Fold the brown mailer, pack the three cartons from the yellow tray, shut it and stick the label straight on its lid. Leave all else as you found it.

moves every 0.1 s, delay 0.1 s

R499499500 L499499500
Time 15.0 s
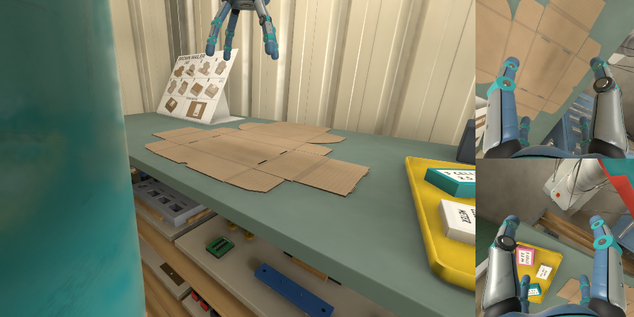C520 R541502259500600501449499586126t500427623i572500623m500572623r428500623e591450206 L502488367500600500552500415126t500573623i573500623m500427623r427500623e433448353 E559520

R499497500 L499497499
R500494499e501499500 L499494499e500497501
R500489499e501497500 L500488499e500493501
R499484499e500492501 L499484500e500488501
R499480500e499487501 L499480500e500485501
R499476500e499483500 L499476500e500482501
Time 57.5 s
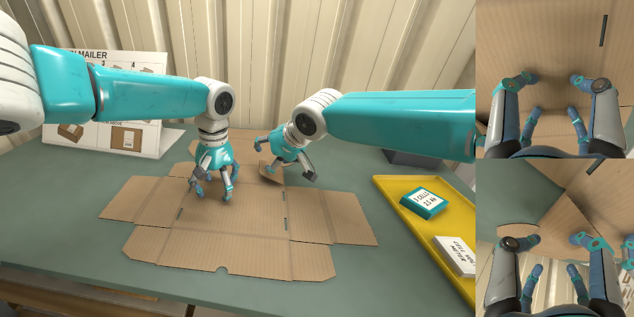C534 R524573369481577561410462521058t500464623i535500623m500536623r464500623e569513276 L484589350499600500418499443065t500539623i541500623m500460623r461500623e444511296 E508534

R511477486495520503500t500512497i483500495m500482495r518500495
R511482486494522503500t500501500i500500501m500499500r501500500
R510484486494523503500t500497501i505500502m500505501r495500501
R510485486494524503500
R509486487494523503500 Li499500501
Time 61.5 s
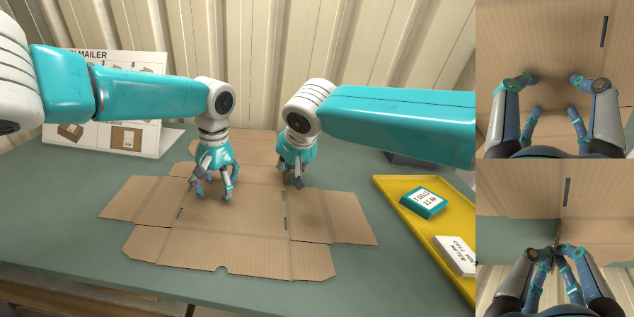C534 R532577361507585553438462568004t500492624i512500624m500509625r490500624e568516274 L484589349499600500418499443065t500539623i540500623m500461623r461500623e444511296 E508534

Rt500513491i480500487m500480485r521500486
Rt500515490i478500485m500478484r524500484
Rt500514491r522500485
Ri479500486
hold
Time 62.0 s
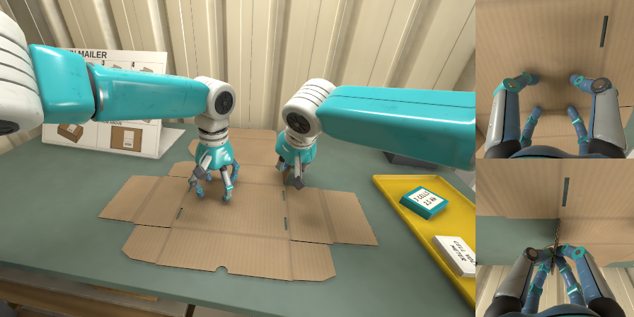C534 R531577361506585553438462568002t500493622i510500622m500508623r492500623e568516274 L484588349499600500417499444065t500539623i540500623m500461623r461500623e444511296 E508534

L499500499
L499495499
L499489499
L499485499i500500499
L499488499i501500499m500501499
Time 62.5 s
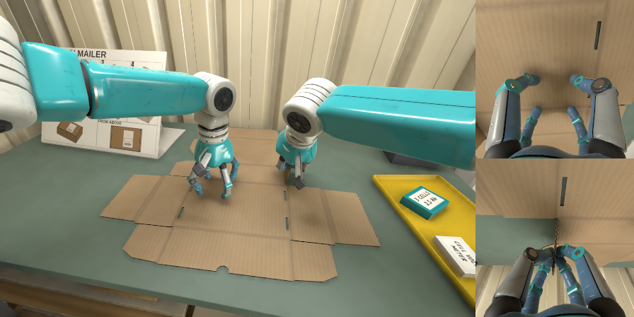C534 R532577361506585553438462568001t500493622i509500622m500508623r492500623e568516274 L484584349498600500418499443066t500539623i538500624m500459624r461500623e440510296 E508534

Li502500499
L500498499
hold
hold
B493500500
B479500500
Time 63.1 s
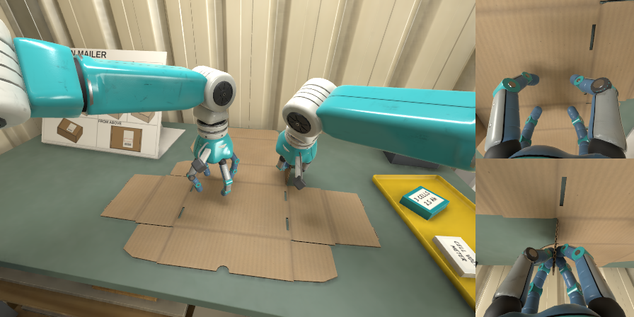C534 R531577361506585553438462568001t500493622i509500622m500508623r492500623e568516273 L484584349498600500418498443065t500539623i540500623m500461623r461500623e440510296 E508534

Ri481500488 B465500500
B454500500
B450500500
B454500500
B464500500
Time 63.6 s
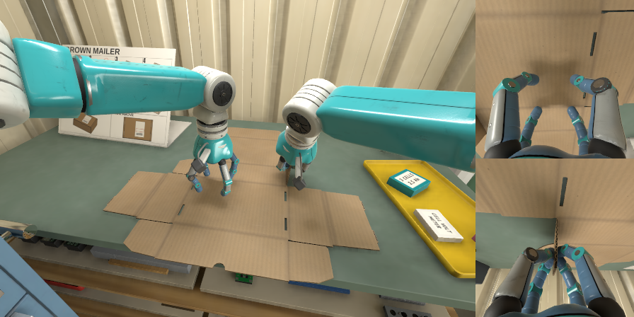C534 R532577361507585553438462569001t500493622i509500622m500507622r492500623e568516274 L484584349498600500418499443065t500539623i540500623m500461623r461500623e440510297 E508534

B479500500
hold
hold
hold
hold
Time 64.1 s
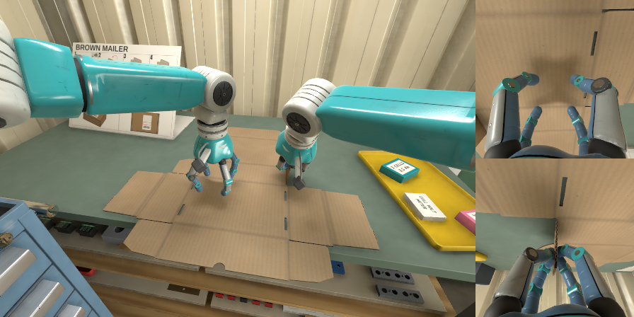C534 R531577361507585552438462569001t500493622i509500622m500507622r492500622e568516273 L484584349498600500418498443065t500539623i540500623m500461623r461500623e440510296 E508534

hold
hold
B500500500
hold
R500499497 L500498498
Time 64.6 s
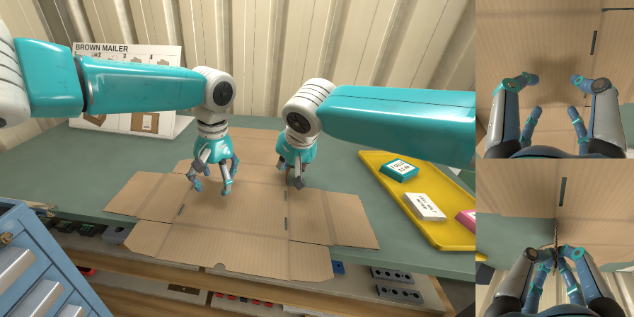C534 R532577361507585552438462569001t500493622i509500622m500507622r492500622e568516274 L484584349498600500418498443065t500539623i540500623m500461623r461500623e440510296 E508534

R501499490500503500500 L500499495500503500500
R502499483500505500500 L500499492500505500500
R503499479500506500500 L501498489500506500500
R503499477500507500500 L501498488500507500500
R503499478500507500500 L500499489500507500500
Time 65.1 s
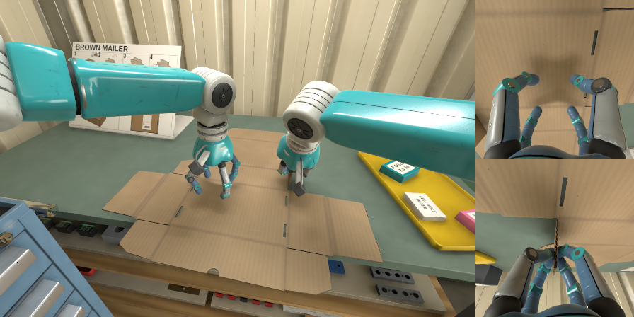C534 R533577354510585552443462573001t500493622i509500622m500507622r492500622e573521270 L484584346498600500414499449065t500539623i540500623m500461623r461500623e436512296 E508534

R502499480500506500500 L501499490500506500500
R501499487 L501499493
L500499497500501500500
hold
hold
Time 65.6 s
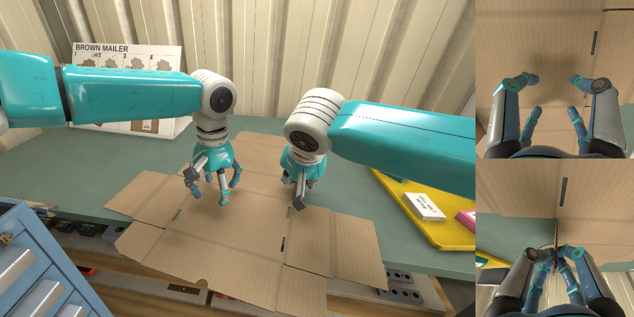C534 R533577347514585551448462577001t500493622i509500622m500507622r492500622e576523267 L484584343498600501410498456065t500539623i540500623m500461623r461500623e434513296 E508534

hold
hold
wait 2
L501499500
hold
hold
